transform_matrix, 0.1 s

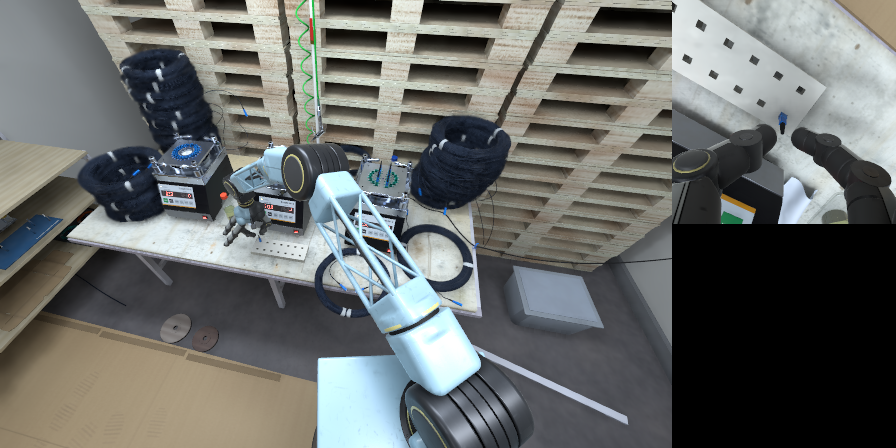R 750 510 88, 0 0 -100, -29 96 0, 13, tips 0 -19 176, 30 124 157, 0 17 178, -30 124 157. Base. Head -2 50. Camera 17 201 989, 65 -2 -76, -4 -100 0
matrix: -0.956 -0.293 -0.001 0.750 -0.293 0.956 -0.001 0.510 0.001 -0.001 -1.000 0.088; gripper: 0.013; thumb: 0.000 -0.019 0.176; index: 0.030 0.124 0.157; middle: 0.000 0.017 0.178; ring: -0.030 0.124 0.157
base: 0.000 0.000 0.000
head: -0.037 0.865

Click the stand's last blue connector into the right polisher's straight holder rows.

matrix: -0.956 -0.293 -0.001 0.751 -0.293 0.956 -0.001 0.510 0.001 -0.001 -1.000 0.071; index: 0.030 0.124 0.158; middle: 0.000 0.018 0.178; ring: -0.030 0.124 0.158
